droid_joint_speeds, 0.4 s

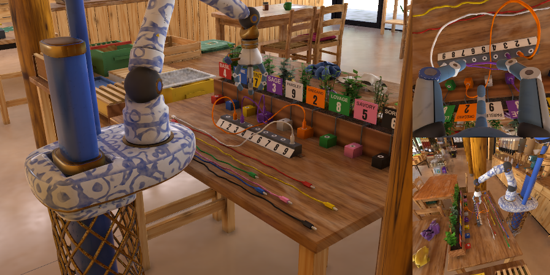R joints -37 29 -40 100 20 58 -60, 514 47 1026, 0 -3 -100, 64 77 -2, 65, tips 0 -40 146, 35 20 146, -35 20 147. Torso joints 576. Base. Camera -537 -1203 1505, 52 77 -38, 82 -57 -4

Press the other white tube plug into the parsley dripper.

[-0.63, 0.16, -0.23, 0.07, 0.29, -0.01, 1.54, 0.54, 0.000, 0.000, 0.000, 0.000, 0.000, 0.000, 0.000, 0.000, 0.000, 0.001, 0.000, 0.000, 0.000]
